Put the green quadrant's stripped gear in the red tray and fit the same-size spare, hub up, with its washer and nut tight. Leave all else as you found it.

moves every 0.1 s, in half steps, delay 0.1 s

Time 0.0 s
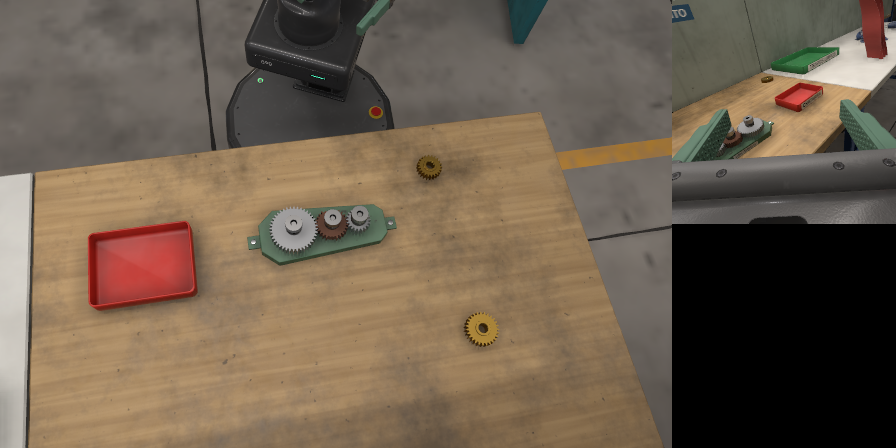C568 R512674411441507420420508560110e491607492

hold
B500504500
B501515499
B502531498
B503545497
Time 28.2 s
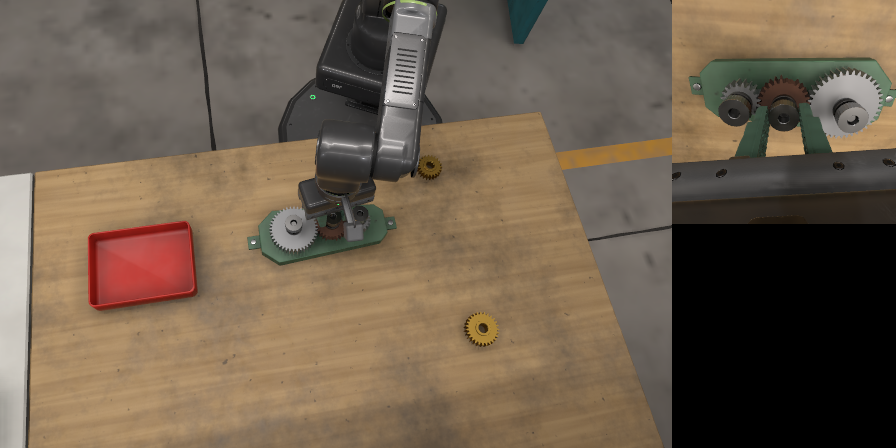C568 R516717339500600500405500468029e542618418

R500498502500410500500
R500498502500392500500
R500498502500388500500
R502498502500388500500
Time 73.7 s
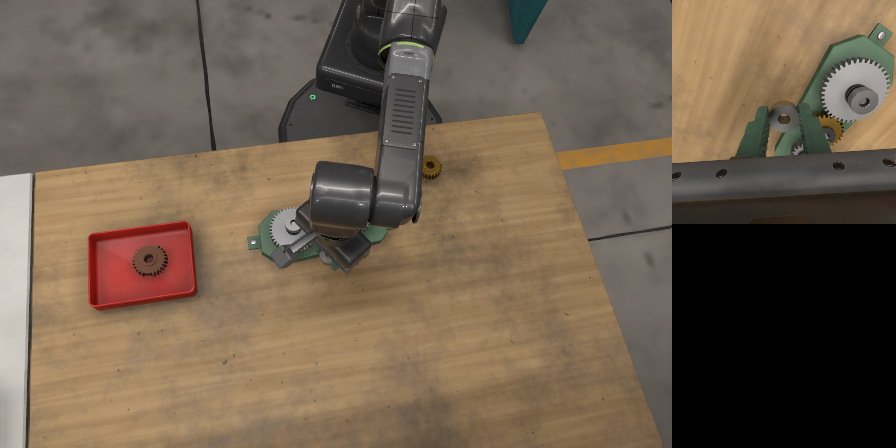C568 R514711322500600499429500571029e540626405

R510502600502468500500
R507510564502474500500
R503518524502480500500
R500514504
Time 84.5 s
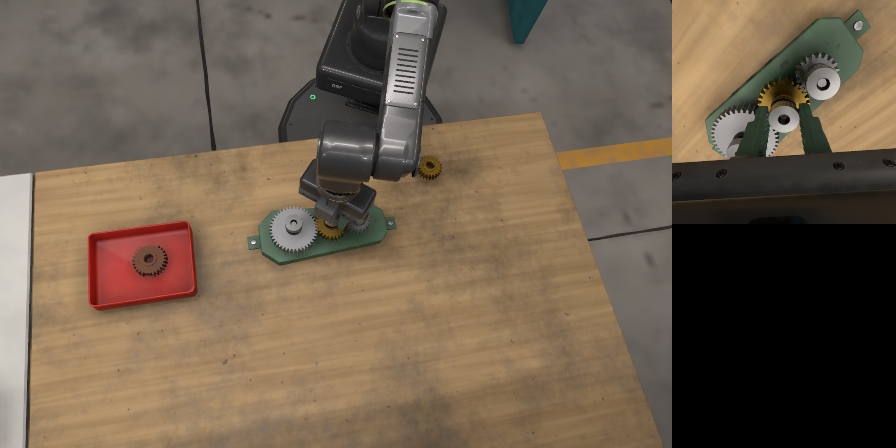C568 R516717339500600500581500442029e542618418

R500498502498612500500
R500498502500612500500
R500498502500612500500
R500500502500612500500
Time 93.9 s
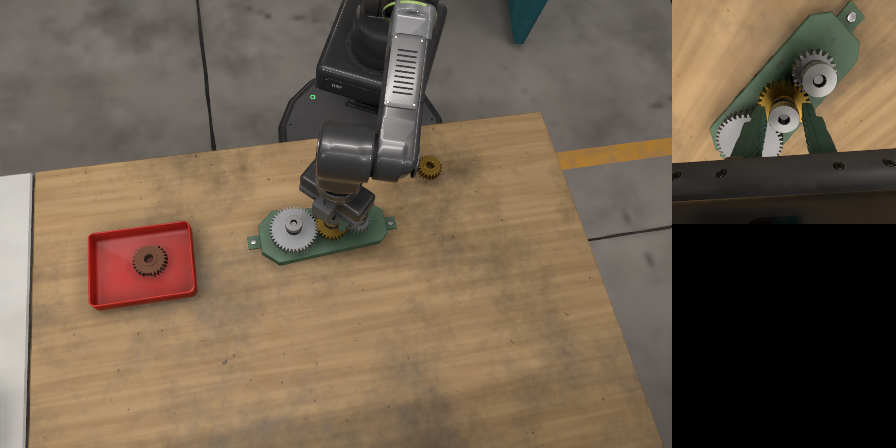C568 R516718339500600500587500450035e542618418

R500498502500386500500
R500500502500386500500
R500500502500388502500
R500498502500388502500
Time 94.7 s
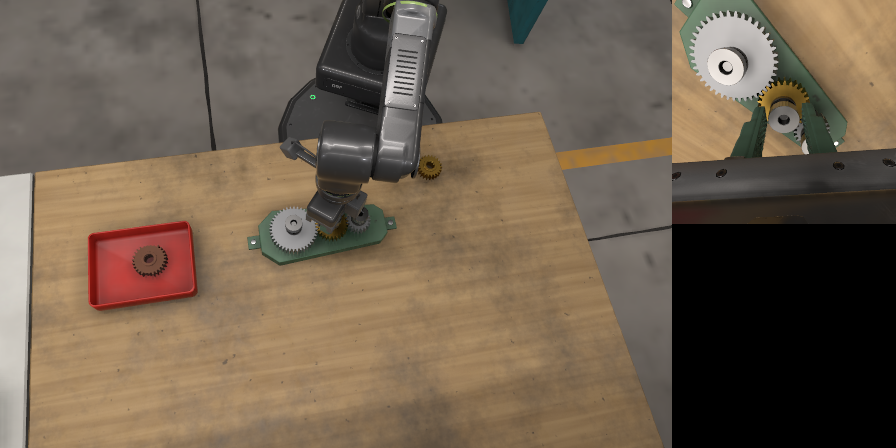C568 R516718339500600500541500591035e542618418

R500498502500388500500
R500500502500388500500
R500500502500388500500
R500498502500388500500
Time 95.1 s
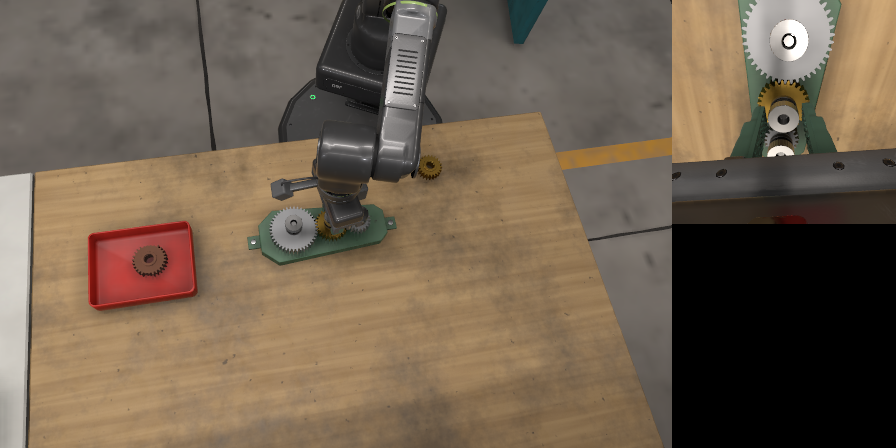C568 R516718339500600500459500591035e542618418

R500498502500396500489
R500498502498436500500
hold
R500498502500500500500
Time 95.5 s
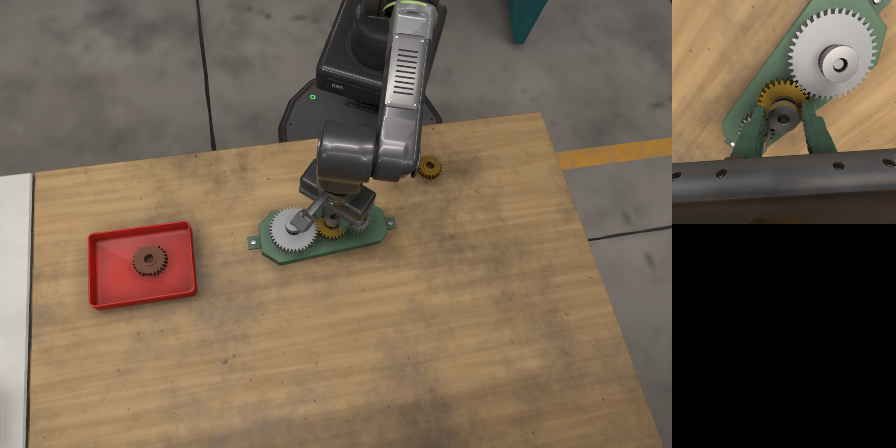C568 R516718339500600500415500553035e542618418

R500498500500512500500
R500498502500550500500
R500498502500590500500
R500498502500608500492
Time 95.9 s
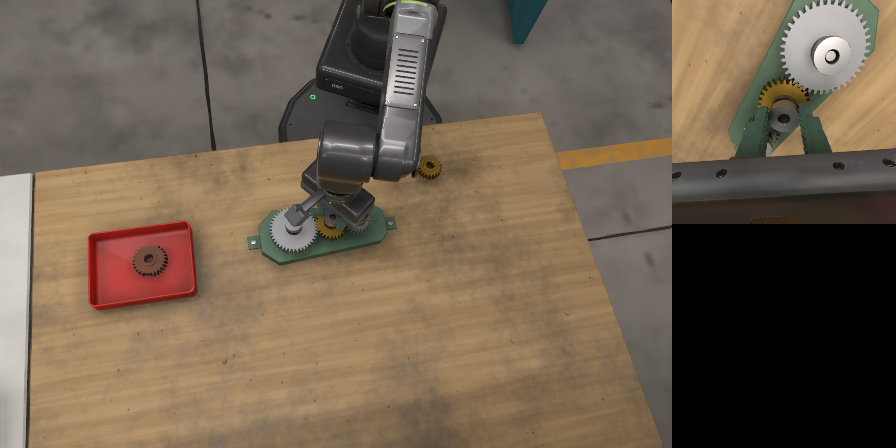C568 R516718339500600500431500572029e542618418

R500498502500610500500
R500498502500612500500
R500498502500612500500
R500498502498612500500
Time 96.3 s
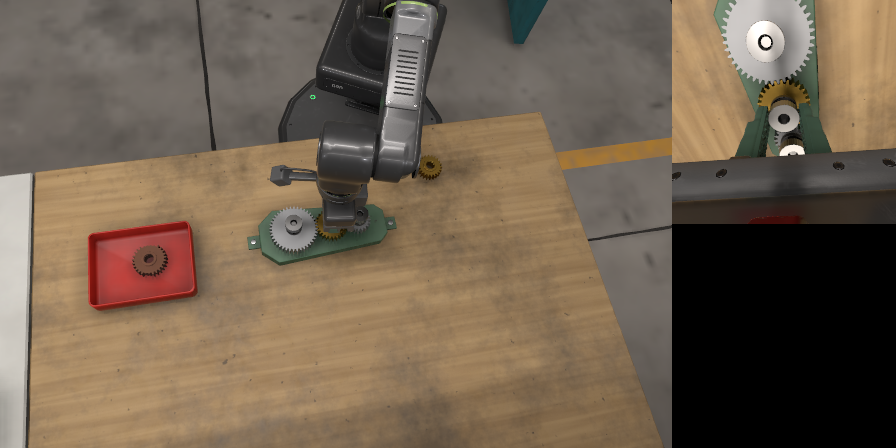C568 R516718339500600500506500600029e542618418

R500498502498612500500
R500498502500612500500
R500498504500612500500
R500498504500612500500
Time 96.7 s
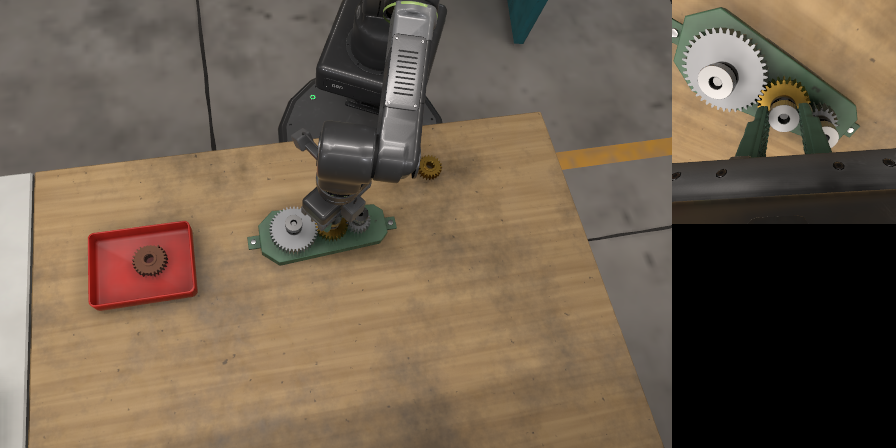C568 R516718339500600500578500563029e542618418

R500498504500612500500
R500498504500612500500
R500498504500610500500
R500498504500610500500
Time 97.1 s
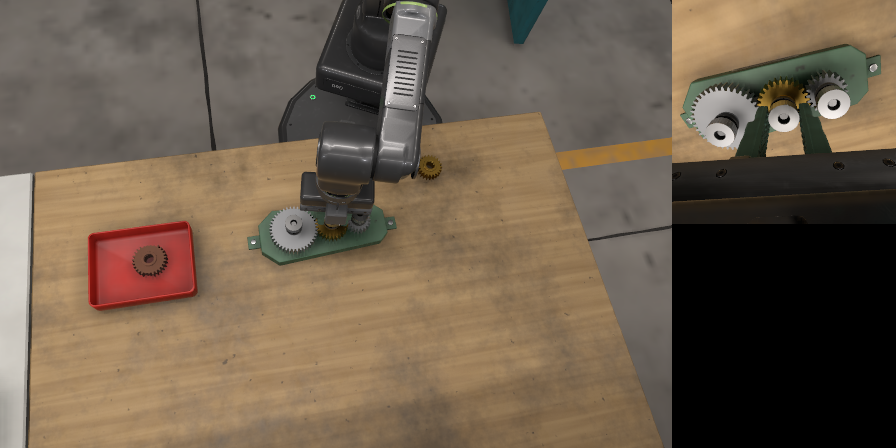C568 R516718339500600500599500485029e542618418

R500498504500612500500
R500498504498612500500
R500498504498612500500
R502498504500612498500
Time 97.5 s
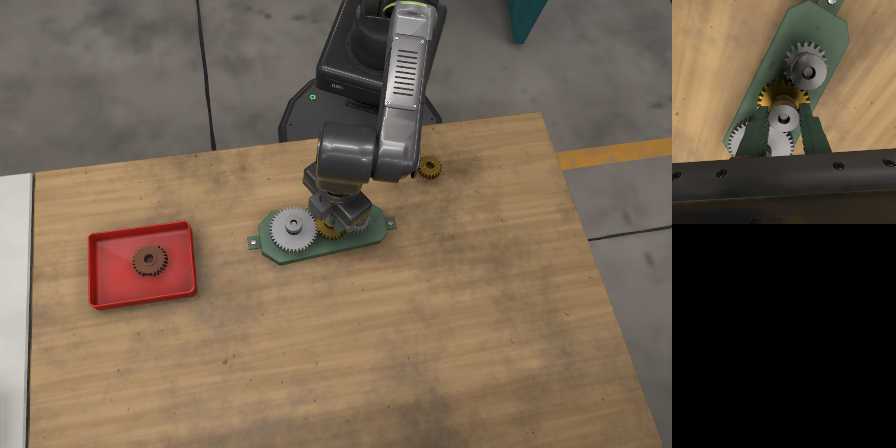C568 R516718339499600500556500417029e542618418

R502498504500612498500
R502498502500612498500
R502498502500612500500
R502498502500612500500
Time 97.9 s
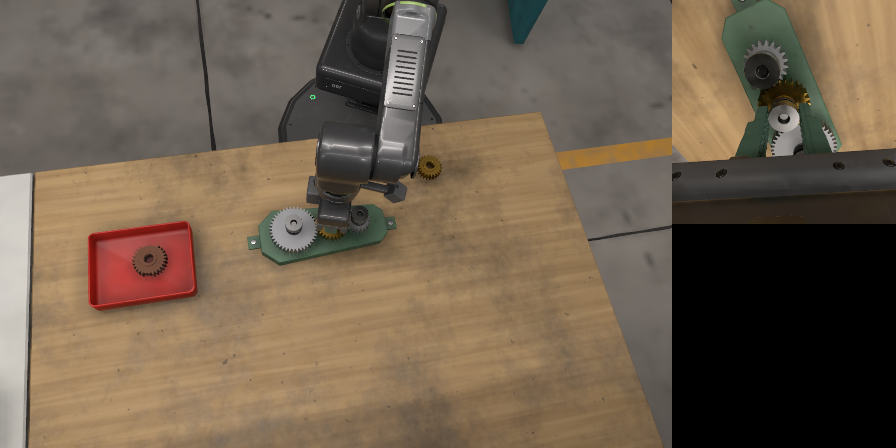C568 R516718339500600500476500403029e542618418

R502498502500612500500
R502498502498612500500
R502498502498604500510
R500498502500568500506
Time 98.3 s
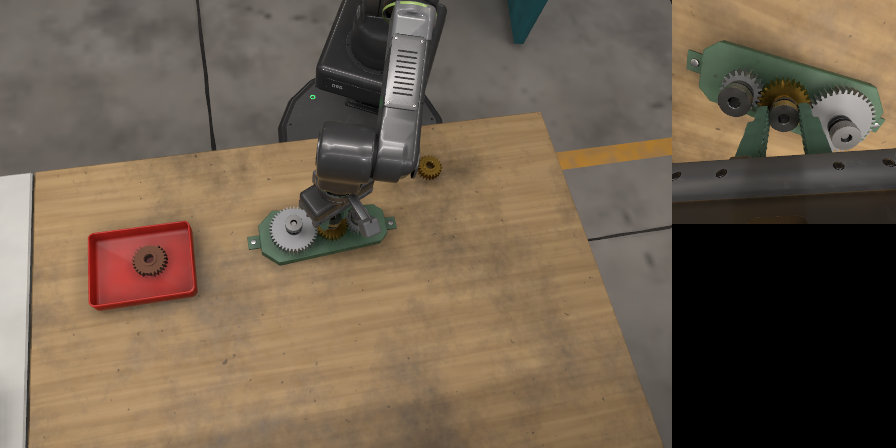C568 R516718339500600500413500451029e542618418

R500498502500528500500
hold
hold
hold
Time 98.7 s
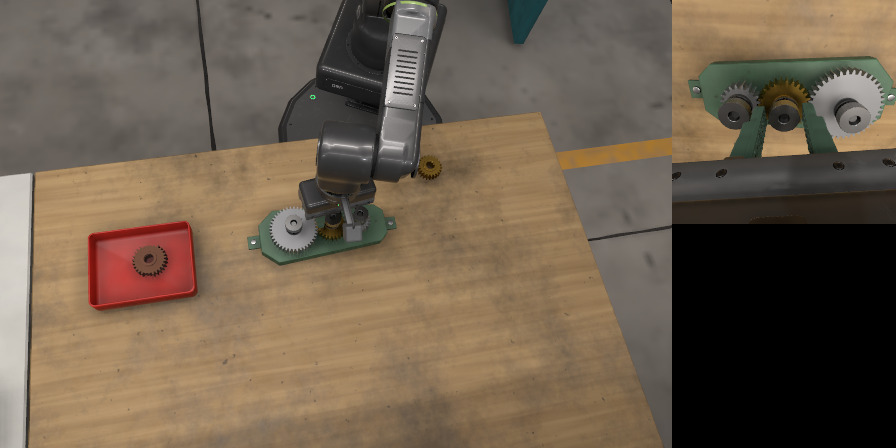C568 R516718339500600500404500471035e542618418

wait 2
R500500502500454500500
R500500502500406500500
R500498502500388500500
R500498502500388500500
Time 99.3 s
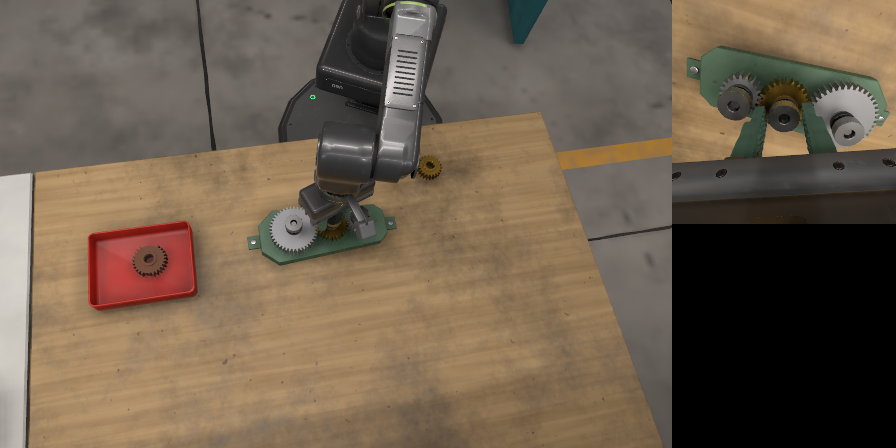C568 R516718339500600500419500441035e542618418

R500498502500388500500
R500498502500388500500
R500498502500388500500
R500498502500386500500
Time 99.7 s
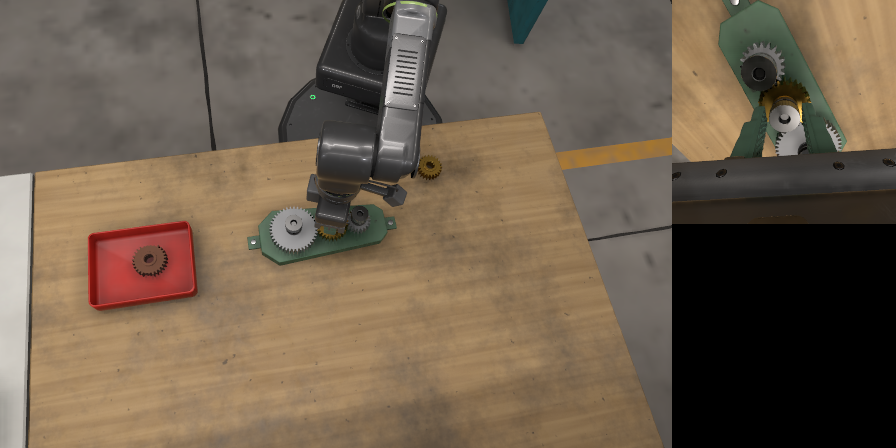C568 R516718339500600500489500401035e542618418

R500500500500386500500
R500500500500388500500
R500498502500388500500
R500498502500388500500
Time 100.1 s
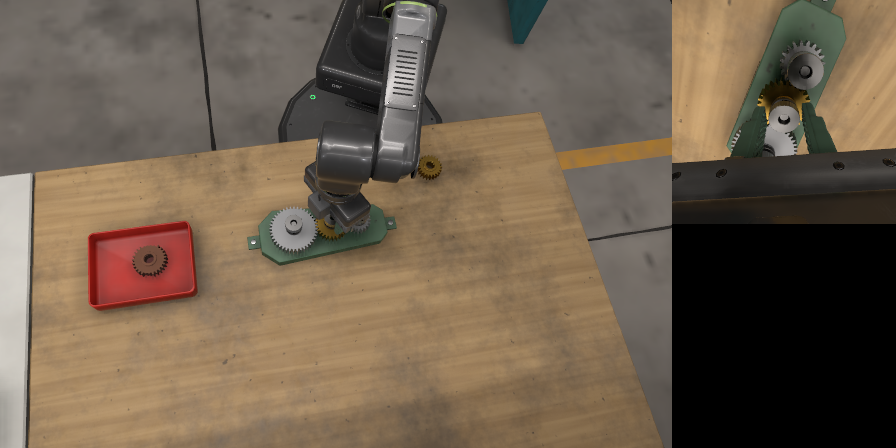C568 R516718339500600500567500426035e542618418

R500498502500388500500
R500498502500388500500
R500498502500386500500
R500500502500386500500
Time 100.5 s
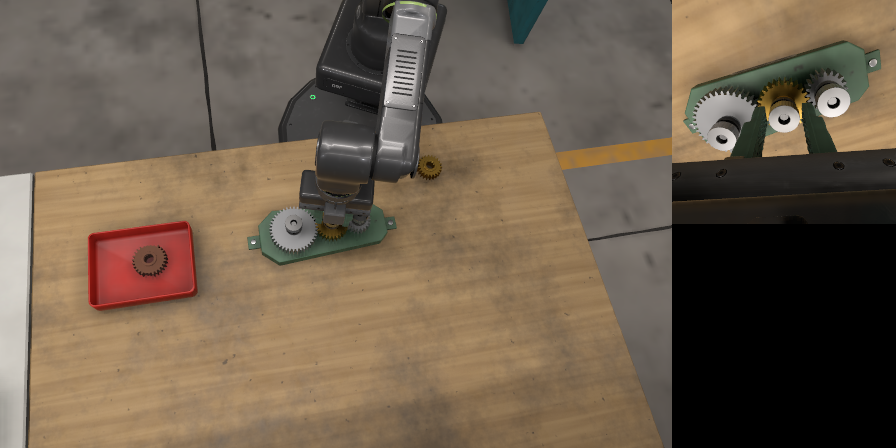C568 R516718339500600500600500500035e542618418

R500500502500388502500
R500498502500388502500
R502498502500388500500
R500498502500388500500
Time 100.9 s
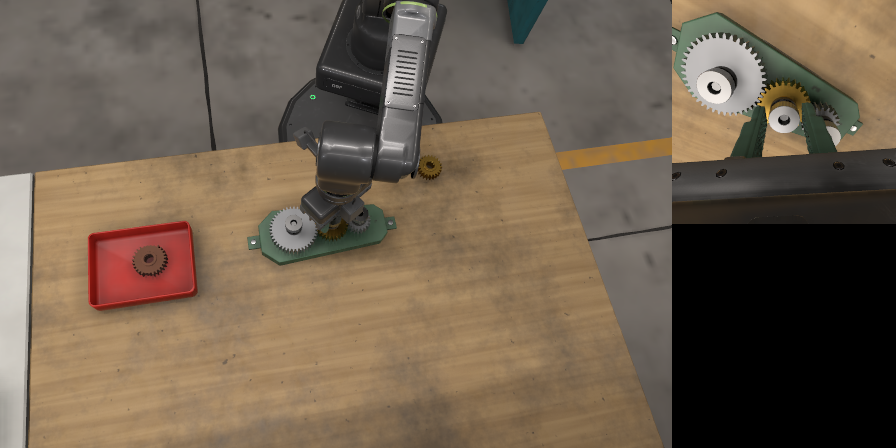C568 R516718339500600500567500574035e542618418

R500498502500386500500
R500498502500386500500
R500500502500388500500
R500500502500396500465
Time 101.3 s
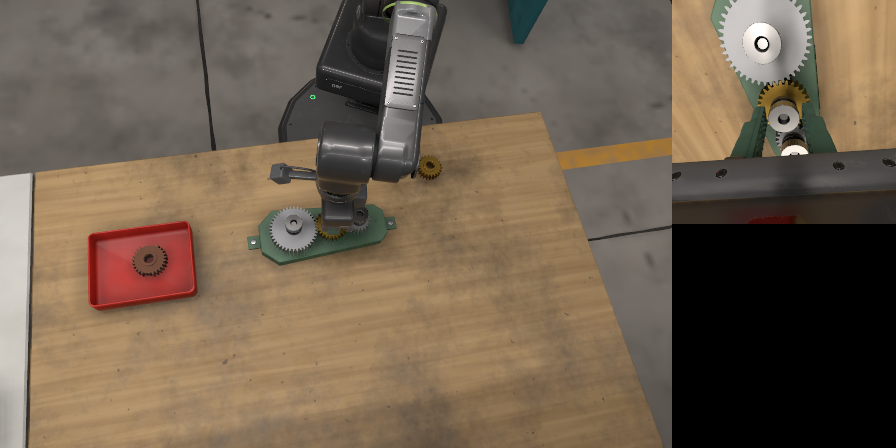C568 R516718339500600500489500599035e542618418

R500498502500436500500
hold
R500498502498500500500
R500500502498512500500
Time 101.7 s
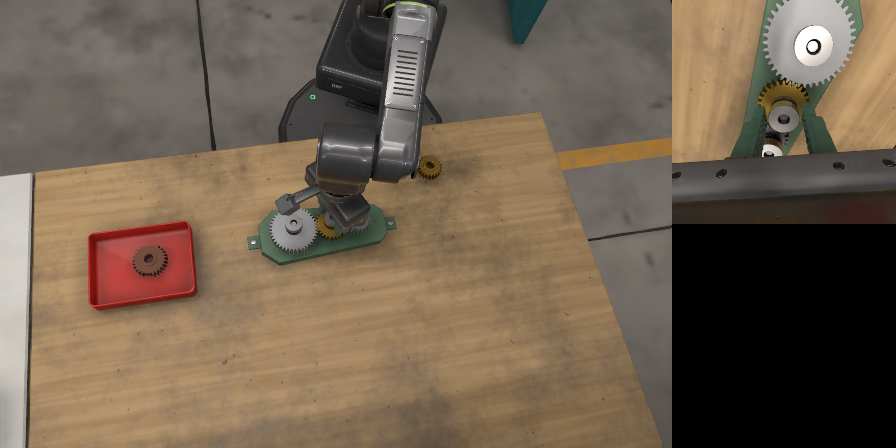C568 R516718339500600500444500583035e542618418

R500500502500550500500
R500500502500590500500
R500500502500608500500
R500500502500610500500
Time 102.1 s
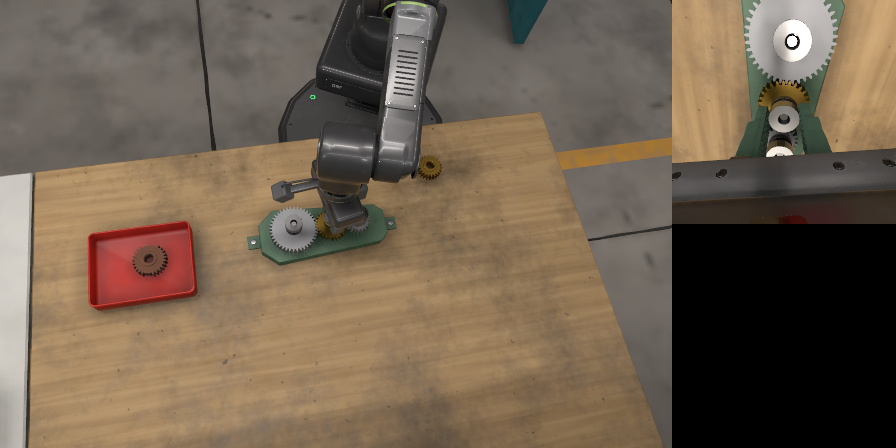C568 R516718339500600500476500597029e542618418

R500500502498610500500
R500500502498612500500
R500500502500612500500
R500500502500612498500
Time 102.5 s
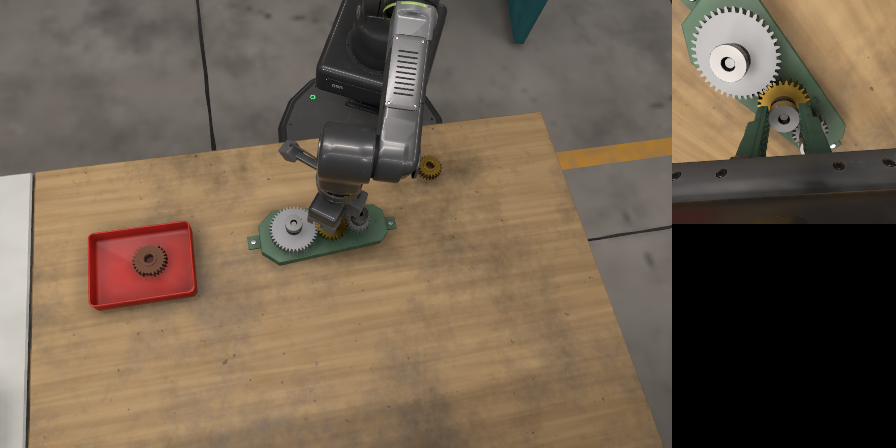C568 R516718339499600500555500584029e542618418

R500500502498612500500
R500500502500612500500
R500500502500612500500
R500500502500610500500
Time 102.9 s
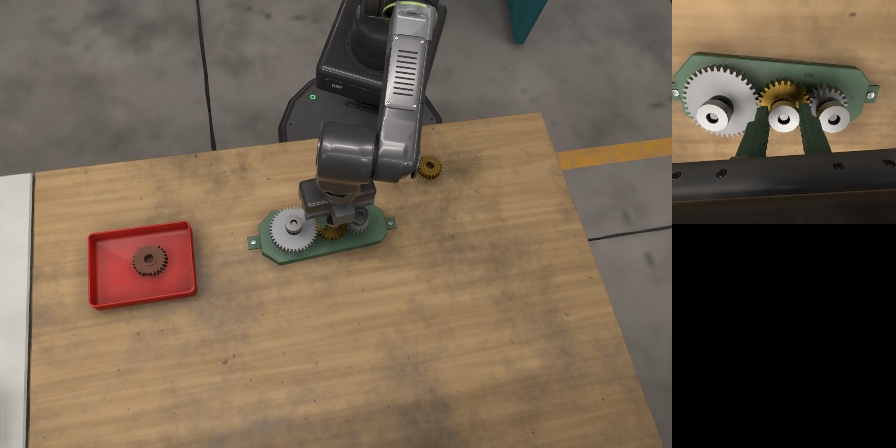C568 R516718339500600500599500516029e542618418

R500500502500610500500
R500500502498604500500
R500500502498566500500
R500498502500524500500
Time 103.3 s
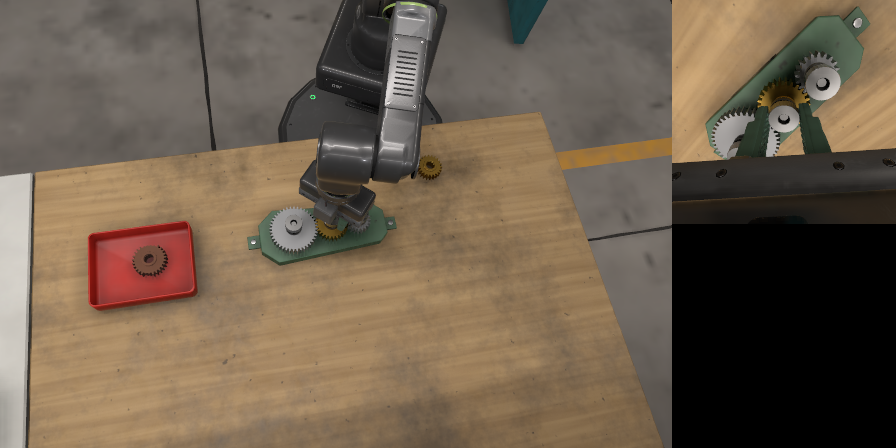C568 R516718339500600500580500440029e542618418

hold
hold
R500498502500524500500
R500498502500546500500
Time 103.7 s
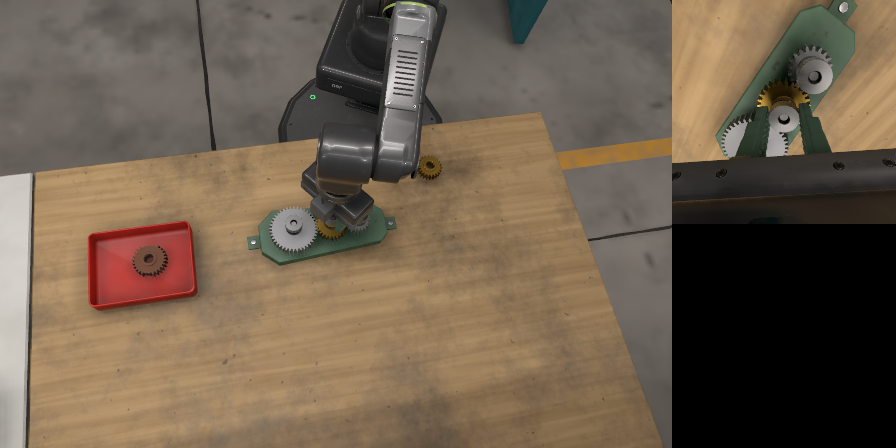C568 R516718339500600500573500432029e542618418

R500498502500556500500
R500498502500556500500
R500498502500556500500
R500498502500556500500
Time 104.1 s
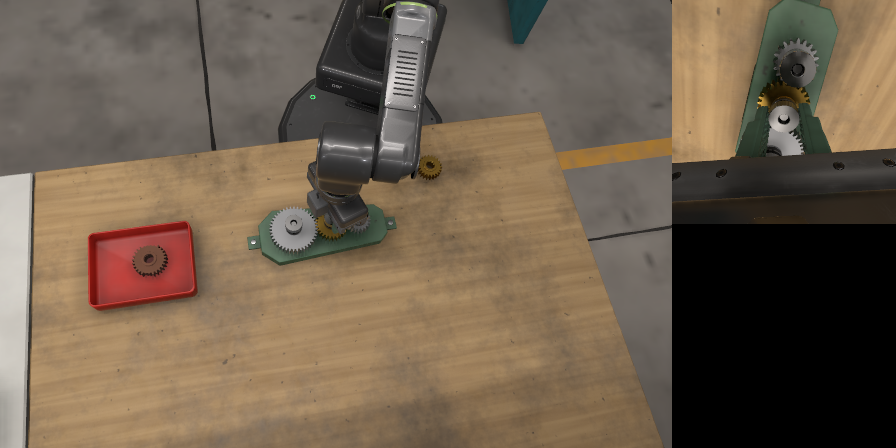C568 R516718339500600500543500410029e542619418

R500498502498556500500
R500498502498554500500
R500498502500540500500
R500498502500526500500
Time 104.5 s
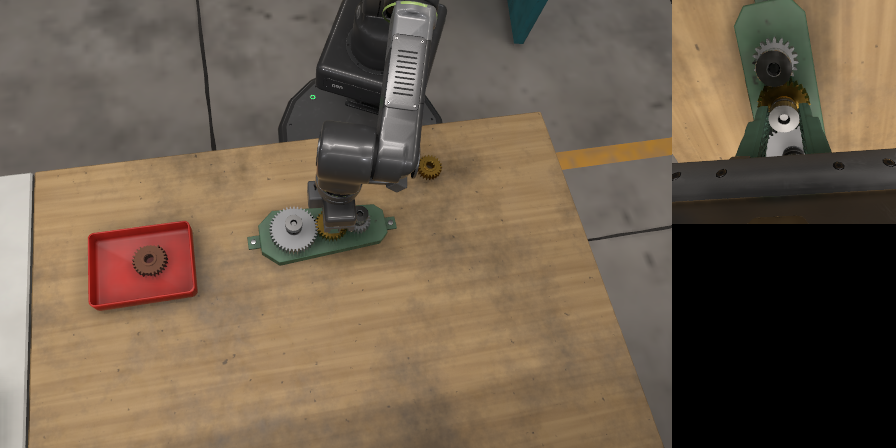C568 R516718339500600500503500400029e542618418

R500498502500520500500
R500498502500496500500
hold
hold
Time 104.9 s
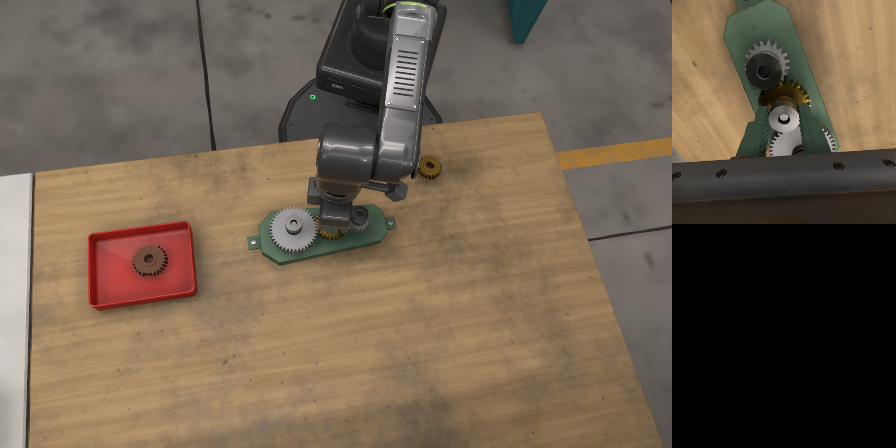C568 R516718339500600500492500400029e542618418

hold
hold
R500498502500514500500
R500498502500530500500
R500498502500538500500
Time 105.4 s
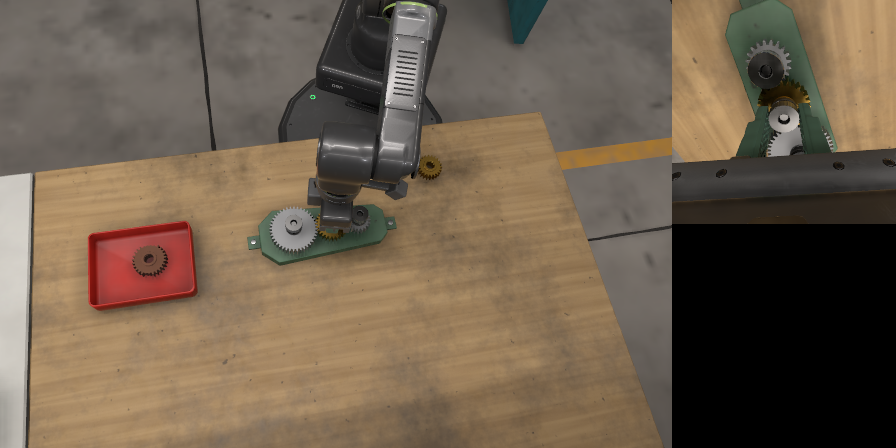C568 R516718339500600500491500400028e542618418

R500498502500540500500
R500498502500540500500
R500498502500538500510
R500498502498526500506
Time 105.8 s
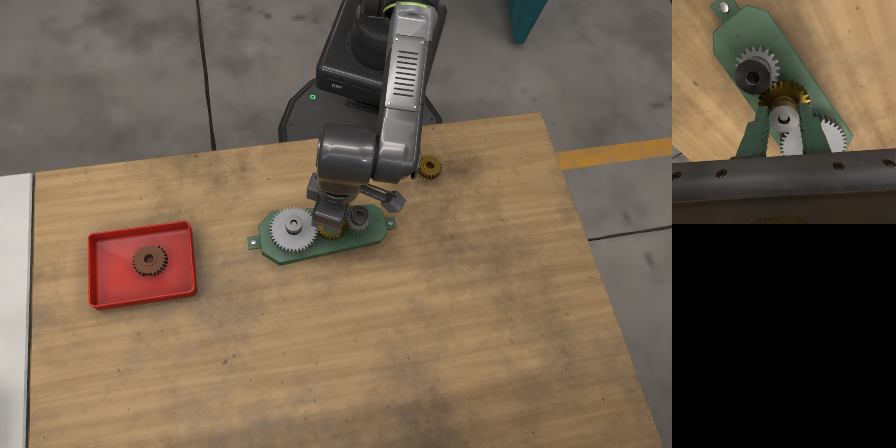C568 R516718339500600500465500406029e542619418

hold
hold
hold
R500500502500502500500
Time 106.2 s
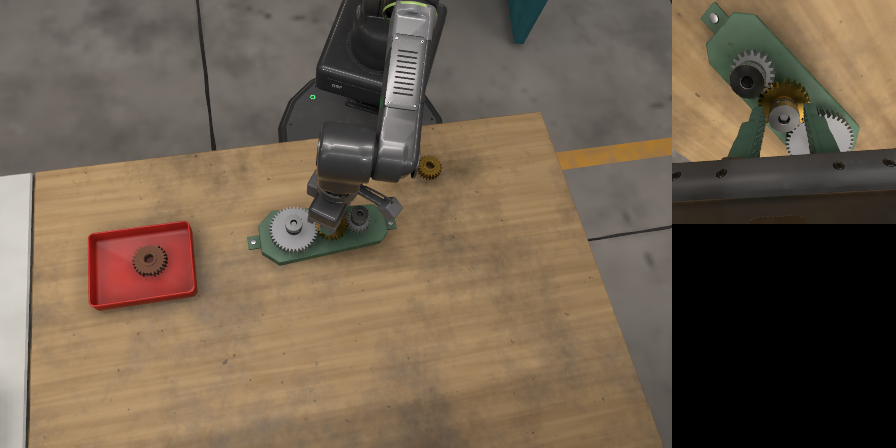C568 R516718339500600500455500411039e542618418

hold
hold
hold
R500478502
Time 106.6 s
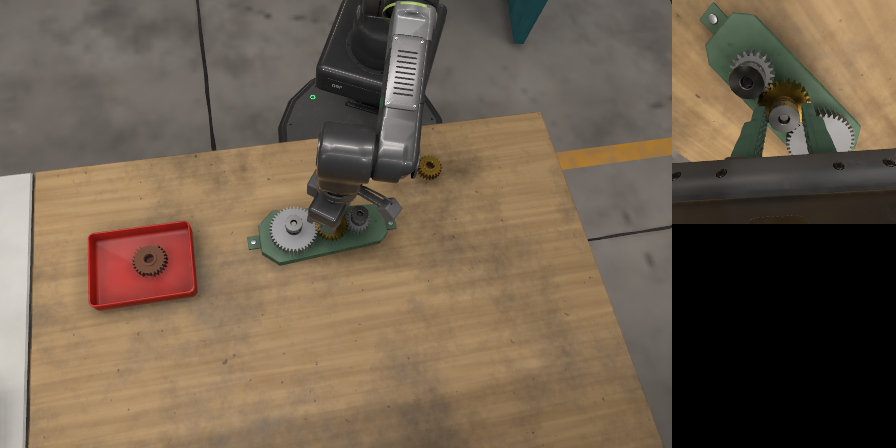C568 R516718339500600500455500411035e542618418

R500458502500500500527
R500438506498500500500
R502430510496500500540
R505438522484500505540
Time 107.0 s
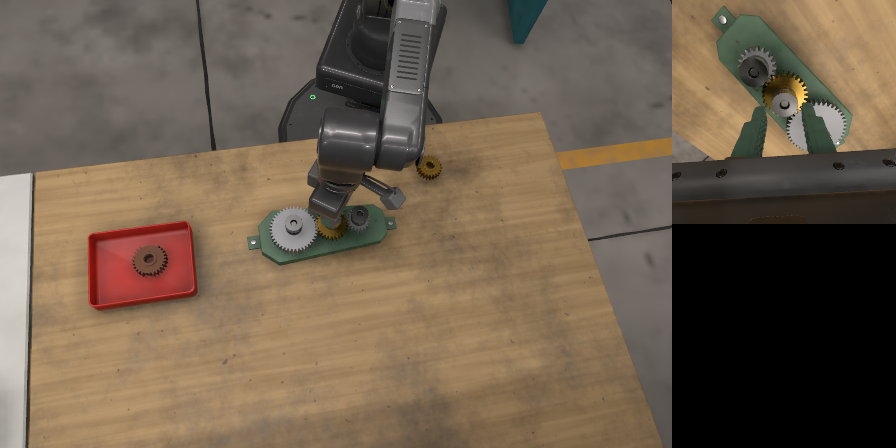C568 R516709339499600499454499411041e543617421

R507454530474500507538
R508462538468500507500
R508464538468500507514
R510464538468500507500
